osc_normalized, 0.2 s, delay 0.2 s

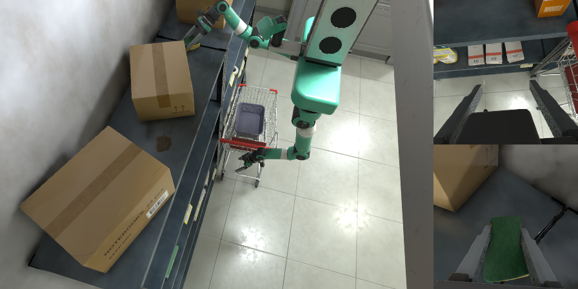R 636 -63 1654, 58 55 -60, 68 -73 0, 47. L 238 200 984, 48 0 -88, 0 -100 0, 80. Base. Camera 215 1031 2661, 10 -49 -87, -97 -26 3

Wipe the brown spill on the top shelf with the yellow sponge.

[-0.139, 0.095, 0.171, -0.024, 0.024, -0.044, -0.12, 0.000, 0.000, 0.000, 0.000, 0.000, 0.000, -1.00, 0.000, 0.000, 0.000]
